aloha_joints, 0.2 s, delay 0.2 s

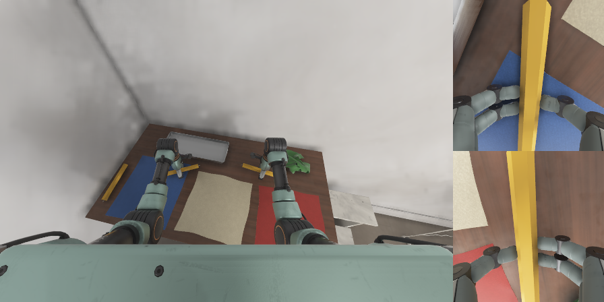R joints 13 -7 87 -5 -98 21, 503 -180 838, 1 4 -100, 94 -35 0, 20, tips 0 -21 129, 12 17 130, -12 17 130. L joints 17 2 75 1 -91 17, 524 256 801, 0 0 -100, -96 -30 0, 21, tips 0 21 130, 12 -17 131, -12 -17 131. Torso joints 807. Base. Head 0 55. Camera 144 8 1558, 56 0 -83, 0 -100 1
[0.300, 0.031, 1.309, 0.025, -1.593, 0.292, 0.17, 0.000, 0.021, 0.130, 0.012, -0.017, 0.131, -0.012, -0.017, 0.131, 0.220, -0.120, 1.518, -0.079, -1.710, 0.367, 0.16, 0.000, -0.021, 0.129, 0.012, 0.017, 0.130, -0.012, 0.017, 0.130, 0.807, 0.000, 0.000, 0.000, 0.001, 0.959]

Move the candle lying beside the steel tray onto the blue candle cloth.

[0.298, 0.031, 1.320, 0.025, -1.602, 0.292, 0.05, 0.000, 0.018, 0.128, 0.012, -0.014, 0.130, -0.012, -0.014, 0.130, 0.220, -0.120, 1.519, -0.079, -1.711, 0.367, 0.05, 0.000, -0.019, 0.128, 0.012, 0.014, 0.130, -0.012, 0.014, 0.129, 0.808, 0.000, 0.000, 0.000, 0.002, 0.959]
